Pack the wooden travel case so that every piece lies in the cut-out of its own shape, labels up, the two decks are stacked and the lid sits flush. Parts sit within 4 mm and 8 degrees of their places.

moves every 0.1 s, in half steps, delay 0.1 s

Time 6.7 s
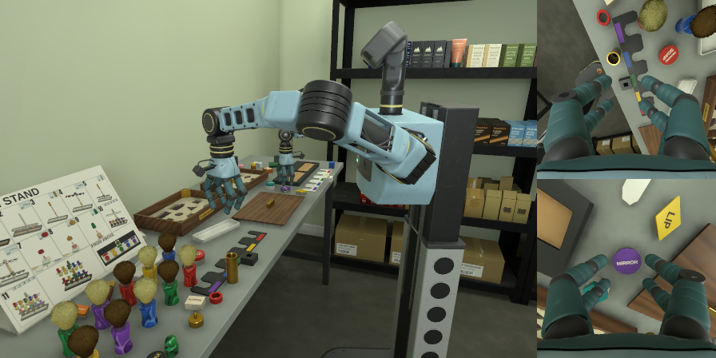C518 R518624636500600500524500403046t519468631i519531631m481531631r481469631e593554628 L470585461500600501421500561036t519526631i519474630m481474630r481526630e526519410

L448560387498448500500e496554468
L448558389498448502500e495554472
L451558393498450502500
L454554401498452502500
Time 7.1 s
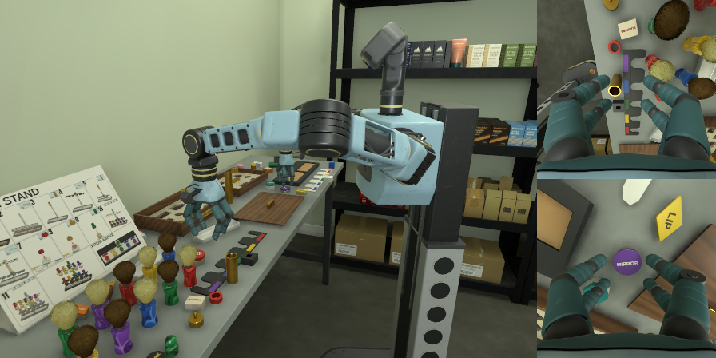C518 R518624636500600500524500403048t519468631i519532631m481532631r481468631e593554628 L460596442500600500406500533041t519529631i519472631m481472631r481528631e526529404

L462546416500460502500
L472534437500468502500
L483520462500466500500
L494510481498456500500
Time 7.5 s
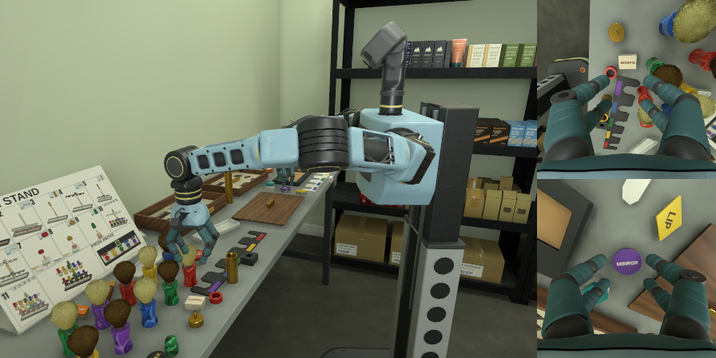C518 R518624636500600500524500403048t519468631i519532631m481532631r481468631e593554628 L455602431500600501401500514041t519529631i519472631m481472631r481528631e525533403

L499502492498430500500e496510500
L502500498498404500500
L502500500500386500500
L502500498500376500500
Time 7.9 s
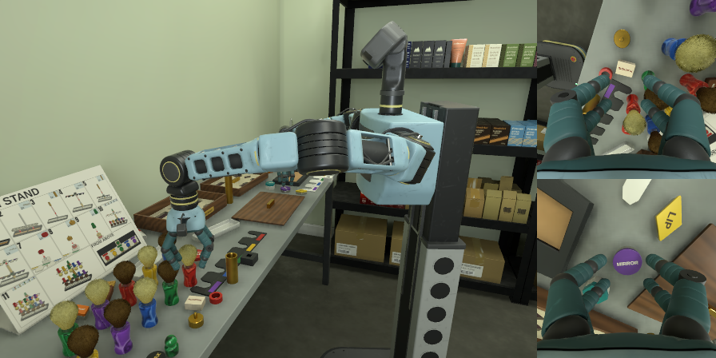C518 R518624636500600500524500403048t519468631i519532631m481532631r481468631e593554628 L454604428500600500403500475041t519529631i519472631m481472631r481528631e525534403

L502500500500372500500
L502498500500370500500e498502502
L502498500500370500500
L502498498500376500500
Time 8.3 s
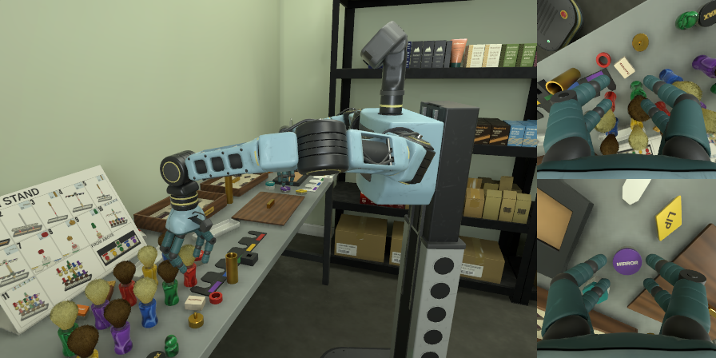C518 R518624636500600500524500403048t519468631i519532631m481532631r481468631e593554628 L454604429500600500441500420041t519529631i519471631m481471631r481528631e525534403

L502492498500408500500
L502488498
L504498500
L504516500502492500500
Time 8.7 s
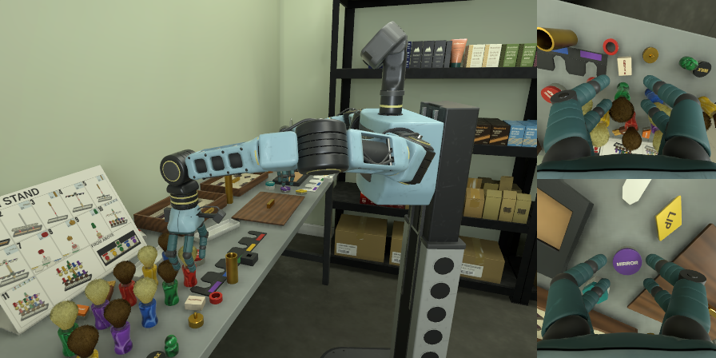C518 R518624636500600500524500403048t519468631i519532631m481532631r481468631e593554628 L453603428500600500484500401041t519529631i519471631m481471631r481528631e525533403

L504544498
L502562498
L502566498500500500500
L502556498
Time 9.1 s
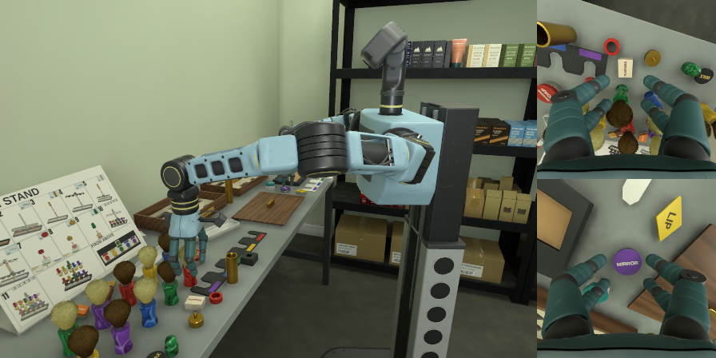C518 R518624636500600500524500403048t519468631i519532631m481532631r481468631e593554628 L454608428500600500486500401041t519529631i519471631m481471631r481528631e524535403

L502538498
hold
hold
hold
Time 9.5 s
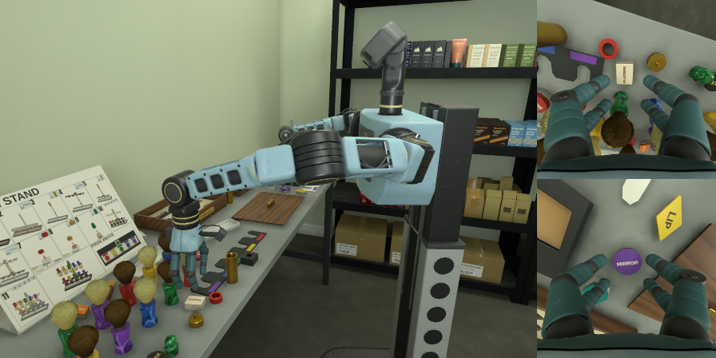C518 R518624636500600500524500403048t519468631i519532631m481532631r481468631e593554628 L454615428500600500486500401041t519529631i519471631m481471631r481528631e523539404

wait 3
L504498500
L504498498
hold
L504498498
hold
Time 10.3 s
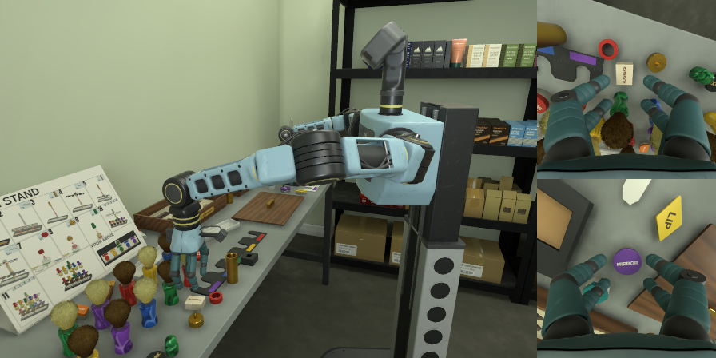C518 R518624636500600500524500403048t519468631i519532631m481532631r481468631e593554628 L454615428500600500486500401041t519529631i519471631m481471631r481528631e523539404

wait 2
R502508500 L504512501
R502516498 L505528505500502500500
R502526498 L505542505
R502530498 L504548503
R502530498 L504548500
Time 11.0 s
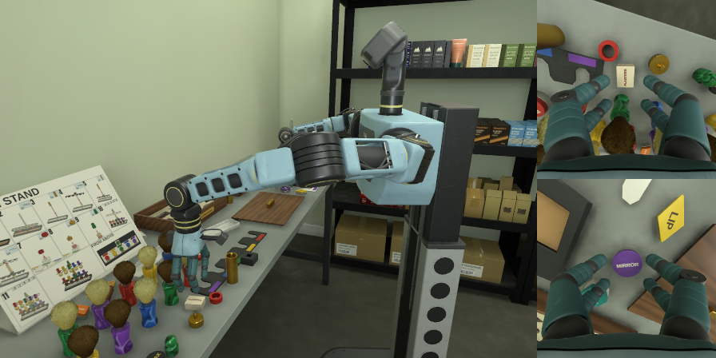C518 R518627636500600500524500403048t519468631i519532631m481532631r481468631e592554628 L454619429500600500485500401041t519529631i519471631m481471631r481528631e523541404

R502526498t500505500i500495500m500495500r500505500 L504544498
R502520498 L504540498
R502514500t500505500 L502536498
R504508500t500505500i500496500m500496500r500505500 L502530498
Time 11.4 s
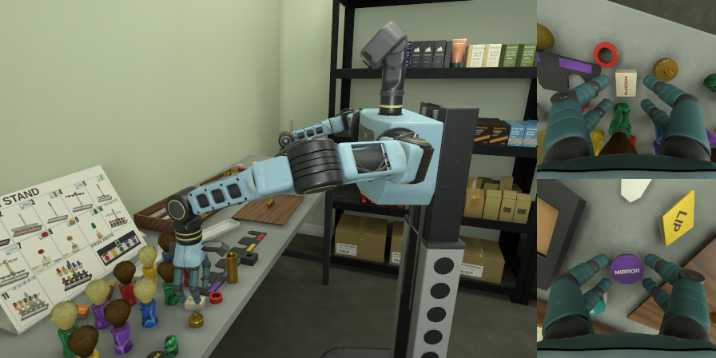C518 R518631636500600500524500403040t519472631i519528631m481528631r481472631e591554628 L454626429500600500485500401041t519529631i519471631m481471631r481528631e522544405

Rt500506500i500496500m500496500r500505500 L502526498
Rt500506500i500496500m500496500r500505500 L502520500
Rt500506500i500496500m500496500r500505500 L502516500
Rt500500499i500496500m500501500r500505500
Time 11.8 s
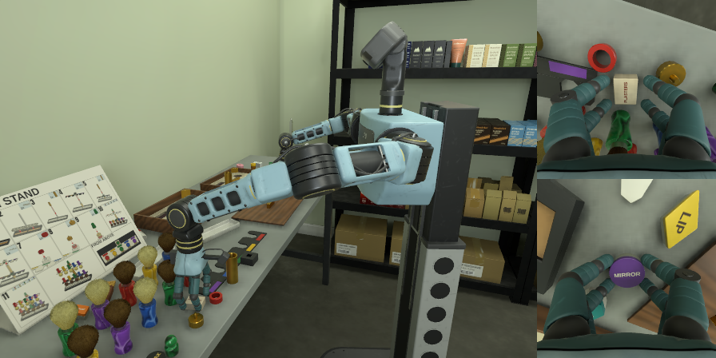C518 R518632636500600500524500403032t519477631i519525631m481525631r481476631e591554628 L454630429500600500485500401041t519529631i519471631m481471631r481528631e521545406

Rt500502499i500499500m500499500r500501500
Rt500506498i500493498m500493498r500506498
Rt500510497i500488496m500486496r500511496 Lt500495500i500505500m500505500r500495500
Rt500512496i500483494m500482494r500516494
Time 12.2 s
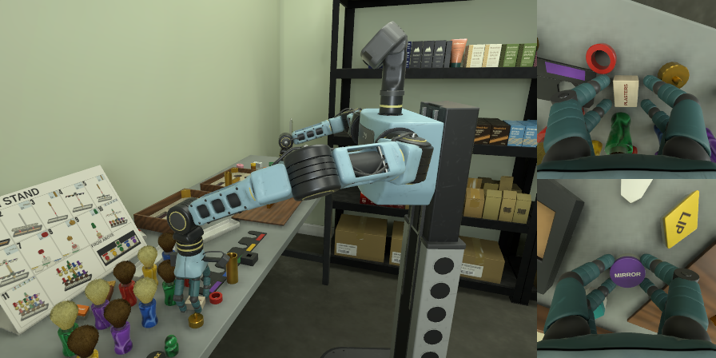C518 R518632636500600500524500403029t519479631i519524631m481525631r481478631e591554628 L454632429500600500485500401041t519529631i519472631m481472631r481528631e521546406

Ri500483495m500483495r500515495 L502500498t500495500i500505500m500505500r500495500
Ri500484495 Lt500495500i500505500m500505500r500495500
Lt500495500i500505500m500505500r500495500
Lt500499500i500502500m500505500r500495500
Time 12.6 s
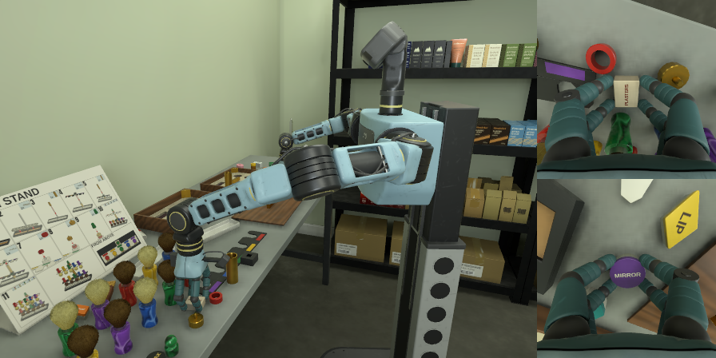C518 R518632636500600500524500403027t519480630i519523630m481524630r481479630e591554628 L454632429500600500485500401029t519522631i519477631m481477631r481523631e521546406

Lt500497499i500505499m500505499r500495499
Lt500493497i500511496m500511496r500490496
Lt500489496i500517494m500517494r500484494
Li500517494r500484494
R502496498
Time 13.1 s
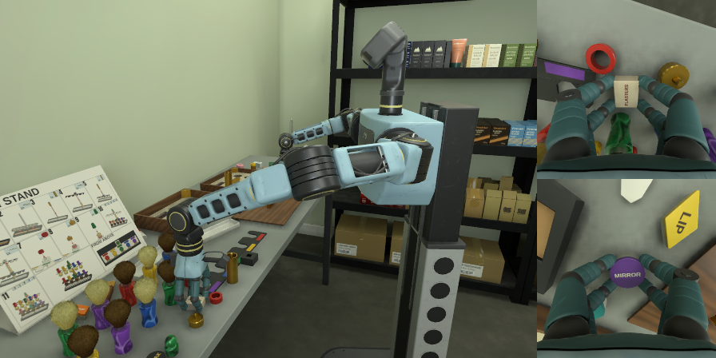C518 R518632636500600500524500403027t519480630i519523630m481524630r481479630e591554628 L454632429500600500485500401027t519521630i519478631m481479631r481521631e521546406

R502482498
R502462498
R500434498e512510497
R497412494e510508499
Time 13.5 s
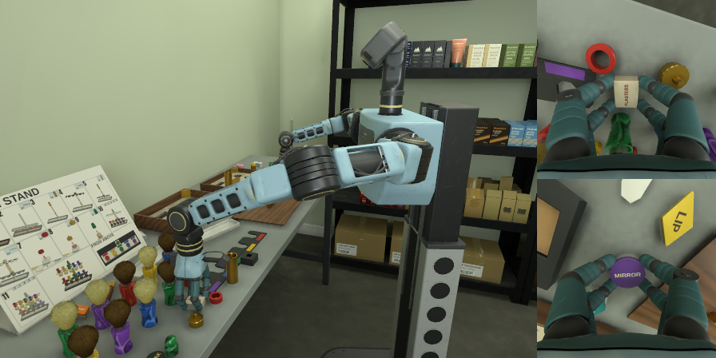C518 R518628636500600500524500403027t519480630i519523630m481524630r481479630e593554628 L454632429500600500485500401026t519521630i519478631m481479631r481521631e521546406

R485408480500502500500
R473418459
R452432435 L502496498
R435444415500502498500 L502490498
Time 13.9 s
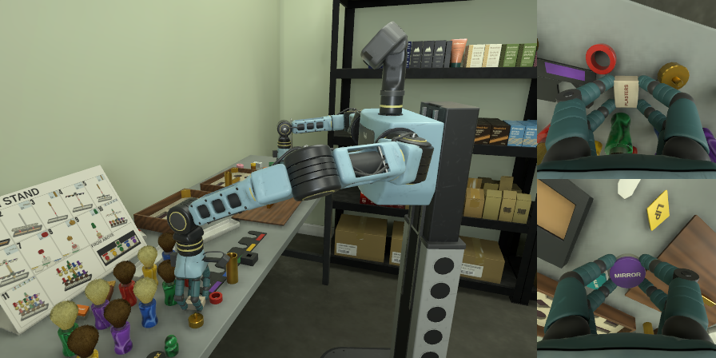C518 R516616633500600500523501403027t519480630i519523630m481524630r481479630e593554628 L454632429500600500485500401026t519521630i519478631m481479631r481521631e521546406

R424450405500504498500 L502482498
R419454397498504500500 L502476500
R419454395498504500500 L502468500
R421454395498504502500 L502462500
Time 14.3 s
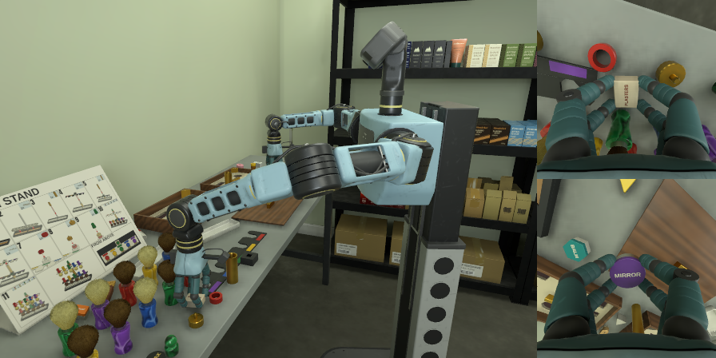C518 R504608619500600500521500402027t519480630i519523630m481524630r481479630e582550628 L454629429500600500485500401026t519521630i519478631m481479631r481521631e521545405

R421454395498504500500e396454476 L504456500
R419454395500504500500 L504450498
R419454397500504500500 L502442498
R419454397500504502500 L502438498
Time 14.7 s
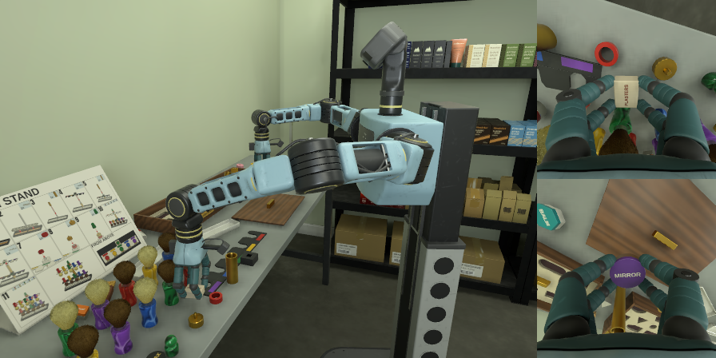C518 R491601602501600500519500402027t519480630i519523630m481524630r481479630e566544626 L454622429500600500485500401026t519521630i519478631m481479631r481521631e522542404

R424456403500504502500 L502434500
R431460410498504502500 L504432500
R445466426 L504416501e508466499
R459476445 L505402505500502500500e508458503
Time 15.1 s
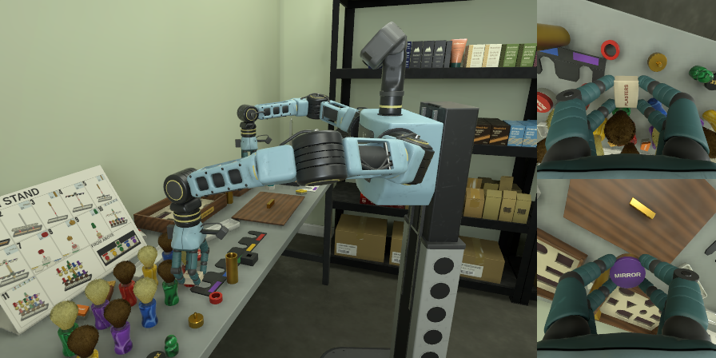C518 R479595588501600500517500401027t519480630i519523630m481524630r481479630e551537618 L454612429500600500485500401026t519521630i519478631m481479631r481521631e524538403

R478484466 L506408519500510500500
R490492483 L511426537500520500500
L515450559500532500500
Rt499510498i501484495m501483495 L519470574500542500500
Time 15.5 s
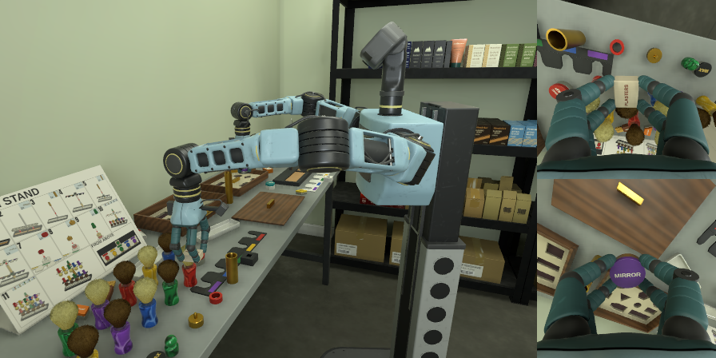C518 R475592582500600500516500401027t519480630i519523630m481524630r481479630e545535614 L455599432500600500479500402026t519521630i519478631m481479631r481521631e526532403

L521482586500548500500
L523490590500552500500
L523494592500552500500
L523496592500552500500
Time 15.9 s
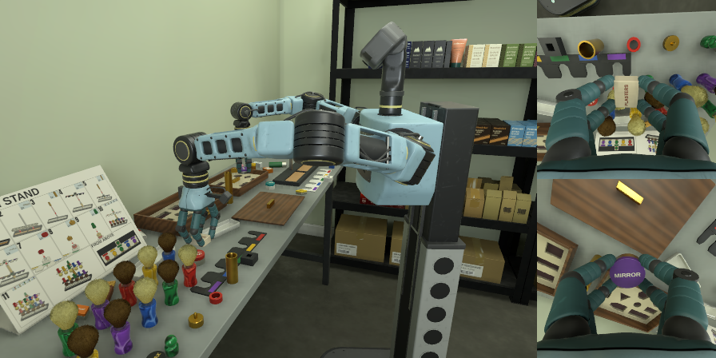C518 R475593582500600500516500401027t519479631i519523630m481523630r481479630e545535614 L458596447499600500452499412026t519521630i519478631m481479631r481521631e523530407

L523498592502552500500
L523500592502552500500
L523502592502552500500
L521504592500552500500
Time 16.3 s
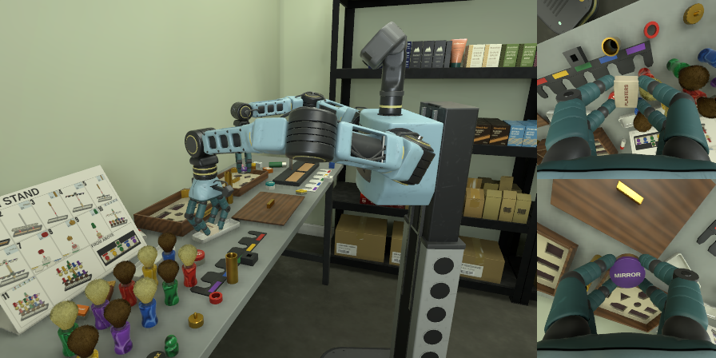C518 R475593582500600500516500401027t519479631i519523630m481523630r481479630e545535614 L461596461500600500430500429026t519521630i519478631m481479631r481521631e520530413

L521506592500552500500
L521508592500552500500e477504557
L523510592502552500500e479502559
L523512592502552500500
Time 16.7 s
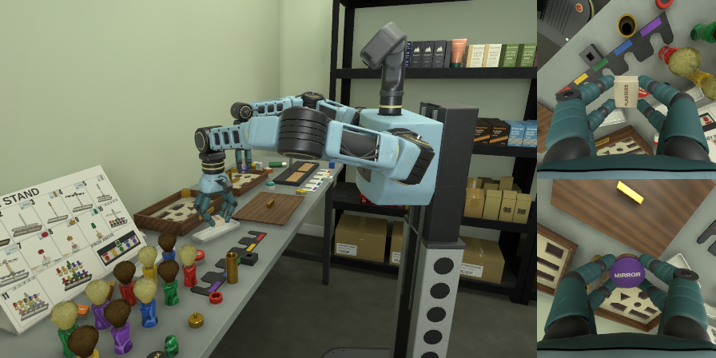C518 R475593582500600500516500401027t519479631i519523630m481523630r481479630e545535614 L464597474500600499415500448026t519521630i519478631m481479631r481521631e518530419

L523514592502552500500
L523514592502552500500
L523516592500552500500
L523518590500552502500
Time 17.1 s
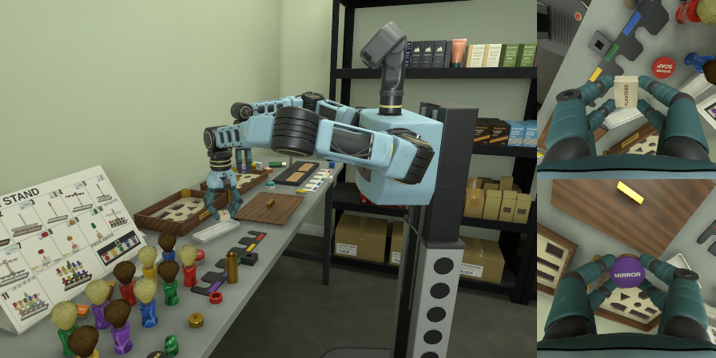C518 R475593582500600500516500401027t519479631i519523630m481523630r481479630e545535614 L467600490500600500403500477026t519521630i519478631m481479631r481521631e514531431

L523520586502550502500
L520520580502546502500
L516518565502538500500
L514512549502528500500
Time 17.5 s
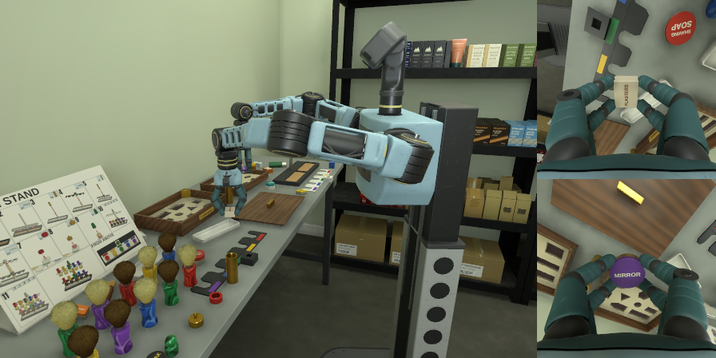C518 R475593582500600500516500401027t519479631i519523630m481523630r481479630e545535614 L470603503500600500400500503026t519521630i519478631m481479631r481521631e512534441

L510508529500518500500
Lt500491498m500517494
hold
L502498498502500502500
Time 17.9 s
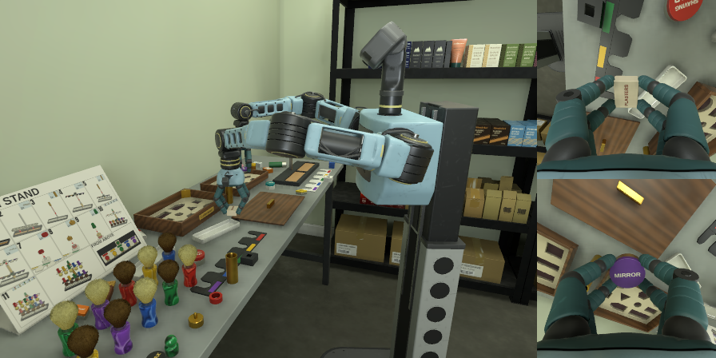C518 R475593582500600500516500401027t519479631i519523630m481523630r481479630e545535614 L471604507500600499401500510026t519521631i519478631m481479631r481521631e512535444

hold
hold
L504498498500500500500
hold
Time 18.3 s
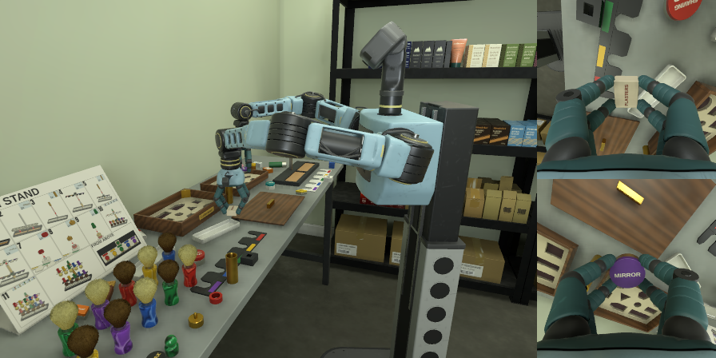C518 R475593582500600500516500401027t519479631i519523630m481523630r481479630e545535614 L471604507500600500401500510026t519521631i519478631m481479631r481521631e512535444

B504496496
B512489490
B521479483
B529471476
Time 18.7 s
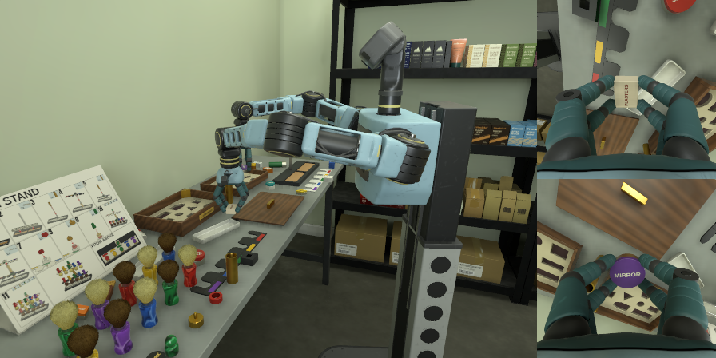C518 R474592588500600500514500401027t519479631i519523630m481523630r481479630e543535619 L468604514500600501401500513026t519521631i519478631m481479631r481521631e507535450

B535464470
B541459465
B545454462
B547451460
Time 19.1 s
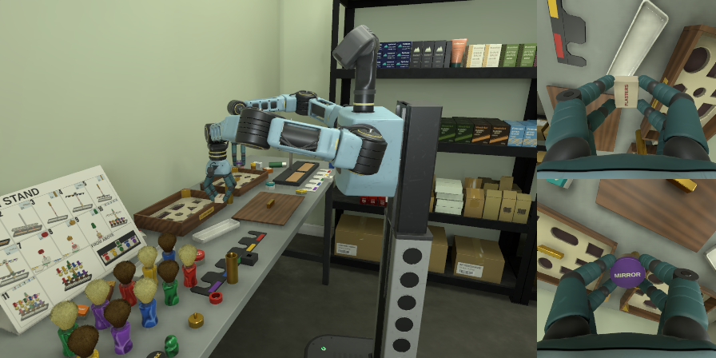C518 R467593618500600500504500400027t519479631i519523630m481523630r481479630e540535642 L454604545500600500402500522026t519521631i519478631m481479631r481521631e487535477

B548450459
B547451459
B545454461
B542458465
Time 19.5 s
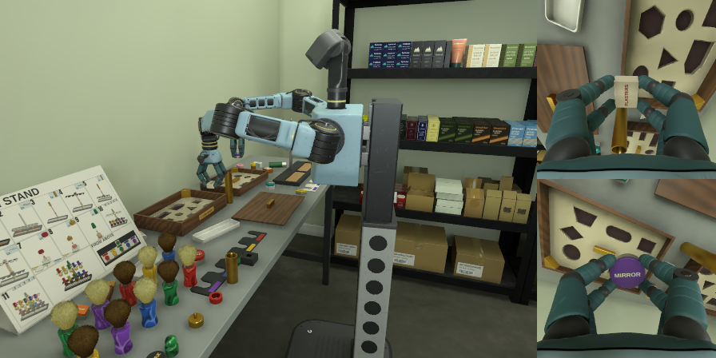C518 R463593655500600499493499400027t519479631i519523630m481523630r481479630e539535669 L442604584500600500406500533026t519521631i519478631m481479631r481521631e467535512

B537463469
B530470475
B522478481
B514486488
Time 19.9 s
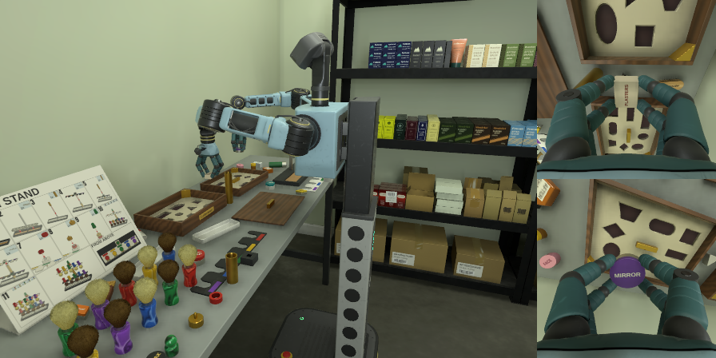C518 R463593677500600499486499401027t519479631i519523630m481523630r481479630e540535684 L437604607500600500408500540026t519521631i519478631m481479631r481521631e458535531

hold
hold
hold
R502498498
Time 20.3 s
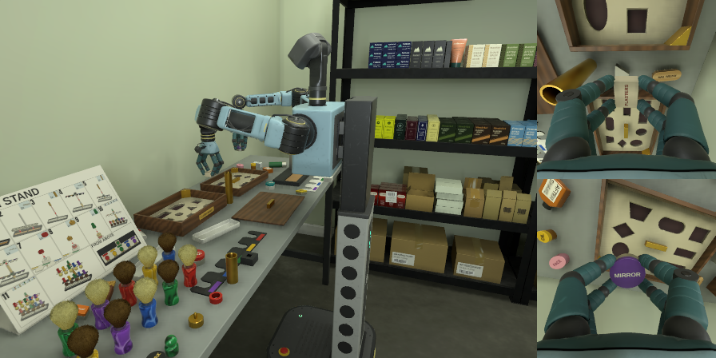C518 R464592681500600500484500401027t519479631i519523630m481523630r481479630e541535689 L437604611500600500409500541026t519521631i519478631m481479631r481521631e455535538

hold
hold
hold
hold
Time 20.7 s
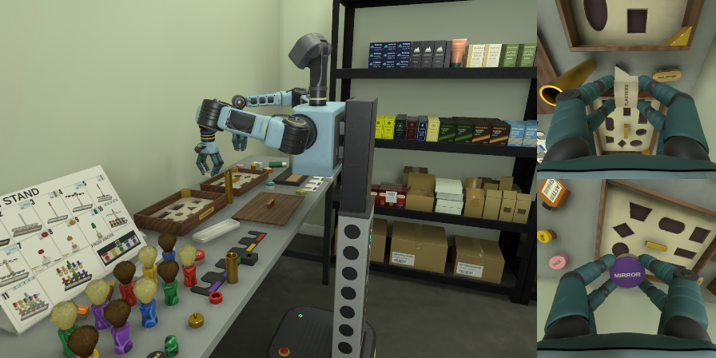C518 R464593682500600499484499401027t519479631i519523630m481523630r481479630e540535689 L436604612500600500409500541026t519521631i519478631m481479631r481521631e456535538

hold
hold
hold
L504500500
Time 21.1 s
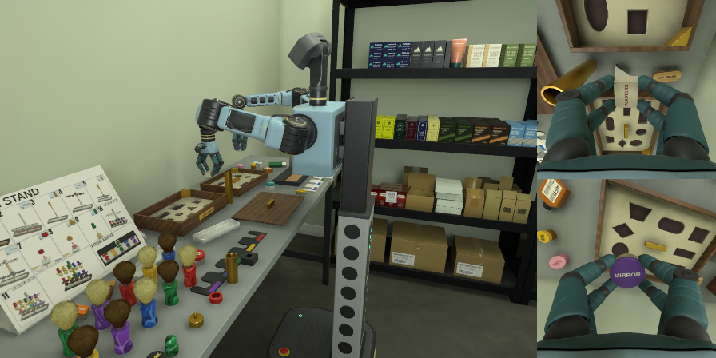C518 R464592681500600500484500401027t519479631i519523630m481523630r481479630e540535689 L436604611500600500409500541026t519521631i519478631m481479631r481521631e455535538

L513500506
L526502519
L547506537
L565510554
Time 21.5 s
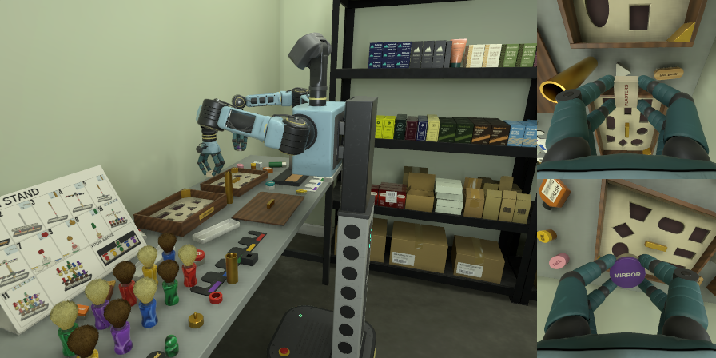C518 R464593681500600500484500401027t519479631i519523630m481523630r481479630e540535689 L439604614500600500409500541026t519521631i519478631m481479631r481521631e456535540

L581520567
L588532574
L587542572
L581550567
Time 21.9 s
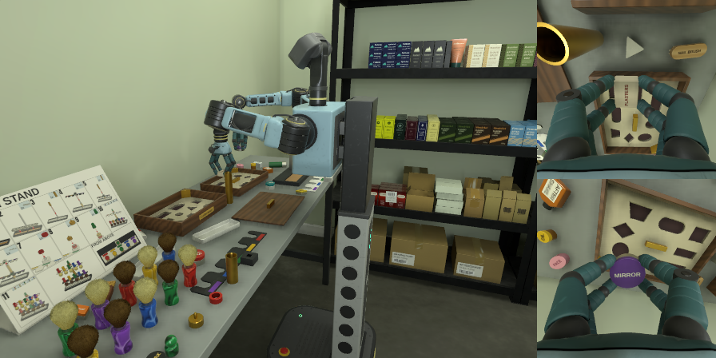C518 R464593681500600500484500401027t519479631i519523630m481523630r481479630e540535689 L450608624500600500409500541026t519521631i519478631m481479631r481521631e459537548

L563560551
L545568535
L524564517
L513554506
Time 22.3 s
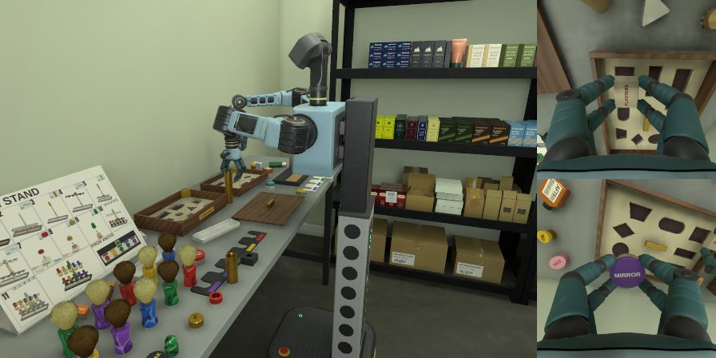C518 R464593681500600500484500401027t519479631i519523630m481523630r481479630e540535689 L460619633500600500409500541026t519521631i519478631m481479631r481521631e466544558

L504534500
hold
hold
hold
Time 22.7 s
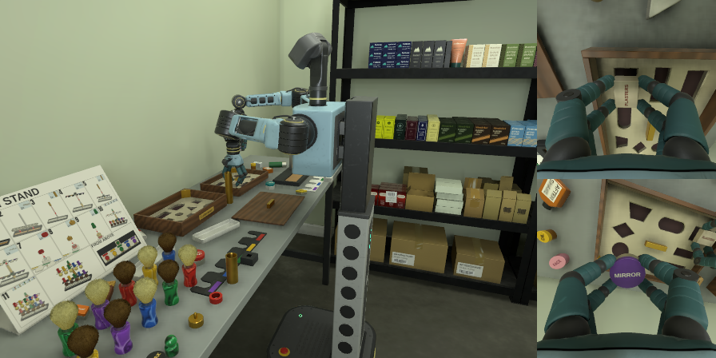C518 R464593681500600500484500401027t519479631i519523630m481523630r481479630e540535689 L460623633500600500409500541026t519521631i519478631m481479631r481521631e466547559

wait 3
R498510500 L501506494500502500500
R495526505 L503516492500504500500
R487554512 L503522492
R482576516500502500500 L501522494
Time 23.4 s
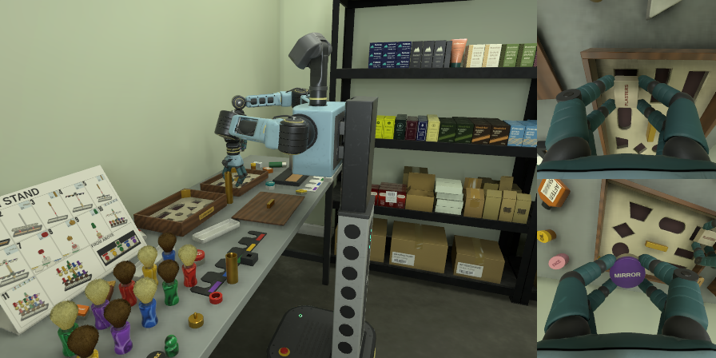C518 R464594682500600500484500401027t519479631i519523630m481523630r481479630e540536689 L460624633500600500409500542026t519521631i519478631m481479631r481521631e466547559

R478596521 L501520496
R476604521 L500516498t500493498i500512496m500513495r500488496
R482604518 L502512498t500498500i500504499m500504499r500496499
R489596511 L502508498t500501500i500499500m500499500r500501500
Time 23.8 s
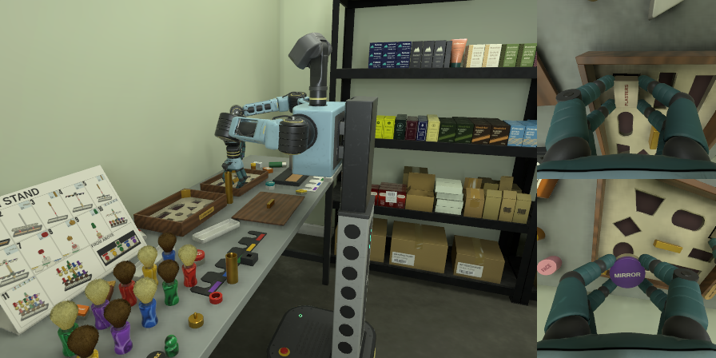C518 R460607685501600499483499401027t519479631i519523630m481523630r481479630e536541688 L460628632500600500410500543026t519521631i519478631m481479631r481521631e466549559

R495578505 Lt500503500i500497500m500497500r500503500
R500558500 L501502496t500504500i500497500m500497500r500503500
R500534498 Lt500503500
L500498496i500498500r500502500
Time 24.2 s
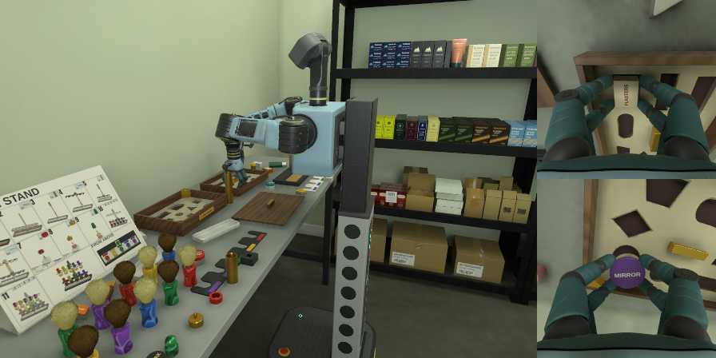C518 R459621687501600499483499401027t519479631i519523630m481523630r481479630e533546687 L460628632500600500410500543031t519523631i519476631m481476631r481524631e466550559

L501484496t500502500m500498500
R502500498 L501462496t500502500i500498500r500502500
L499430494i500499500r500501500
L493404489
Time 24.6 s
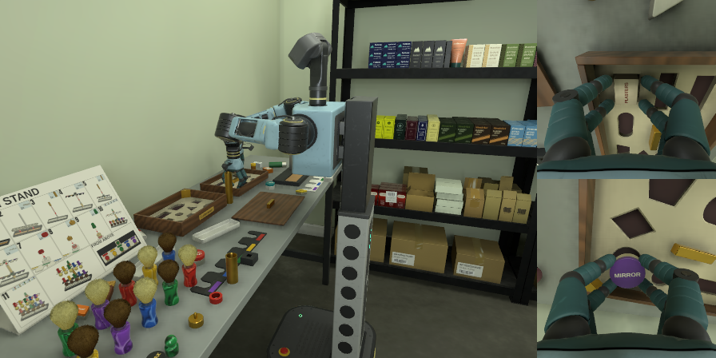C518 R458623687500600499483499401027t519479631i519523630m481523630r481479630e532547687 L460627632500600500410500543035t519525631i519474631m481475631r481525631e466549559

L475396473500502500500
L452398455t500496500i500505500m500505500r500496500
L434406440500504500500
L423418429500504500500t500496500r500496500
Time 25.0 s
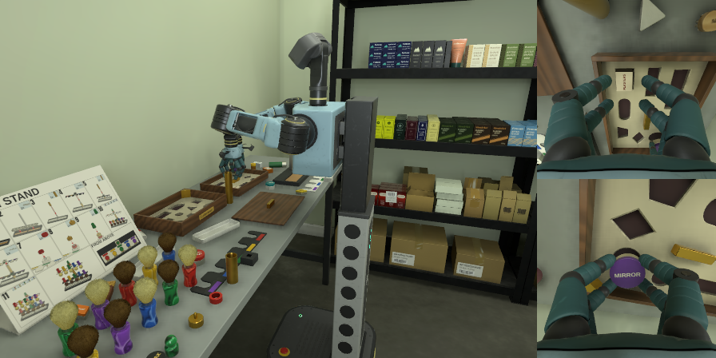C518 R459623687500600499483499401027t519479631i519523630m481523630r481479630e532547687 L457612630500600500410500543035t519526631i519474631m481475631r481525631e463540554

L420448425500506500500t500496500i500504500m500505500r500496500
L425482429t500498500i500501500m500501500r500498500
L443524445t500497500i500505499m500505499r500495499
L461556462i500502500m500502500r500498500
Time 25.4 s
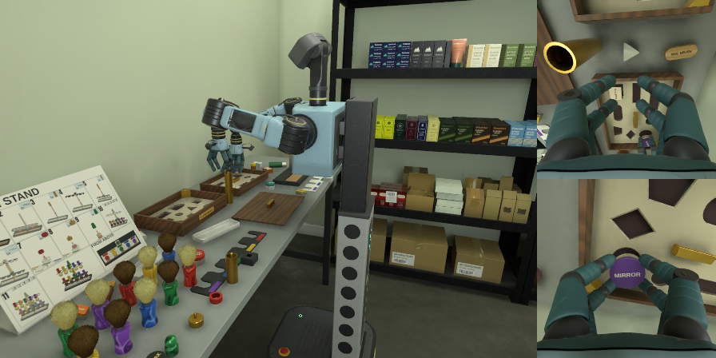C518 R458623687500600499483499401027t519479631i519523630m481523630r481479630e532547687 L445603619500600501411499546025t519520631i519479631m481480631r481521631e458535544

L481568478t500497500i500506499m500506499r500495499
L493562489t500501500i500499500m500499500r500501500
L499540494t500496499i500505499m500505499r500495499
Lt500500501i500499501m500498501r500501501
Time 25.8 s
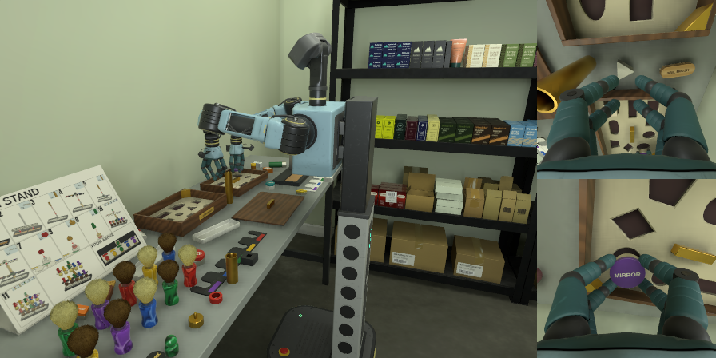C518 R458623687500600499483499401027t519479631i519523630m481523630r481479630e533547687 L440611615500600500411500546019t519518631i519483630m481484630r481517630e456540541

L501508496i500499501
Lt500501501
hold
hold
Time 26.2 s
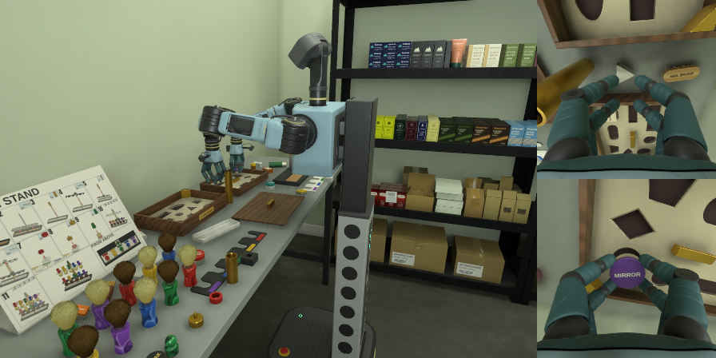C518 R459623687500600499483499401027t519479631i519523630m481523630r481479630e533547687 L440614614500600500411500546019t519518631i519483631m481483631r481518631e456541541

R502506498 L499510494498502496500
R500514500 L499524492497502492500
R500520500 L499538492495502489500
R500522500 L501544494495502489500
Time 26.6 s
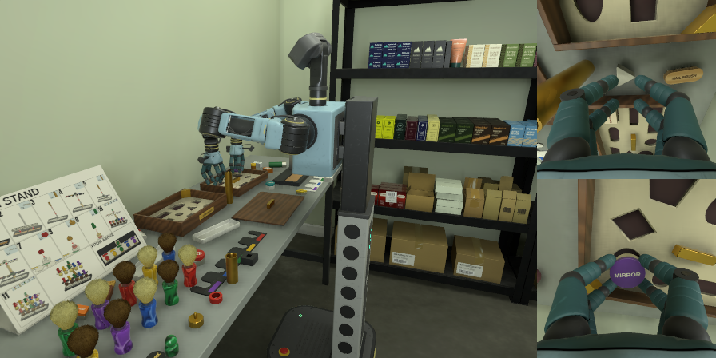C518 R459624687500600499483499401027t519479631i519523630m481523630r481479630e532547687 L440616614502600499412502547020t519518631i519482631m481482631r481518631e456542541

R502520498 L505546493495500491500
R502516498t500508498i501488497m501488497r501511497 L509544493
R501510496t500503499i500496499m500496499r500504499 L511540493
R501506496t500499500i500501500m500501500r500499500 L513536492
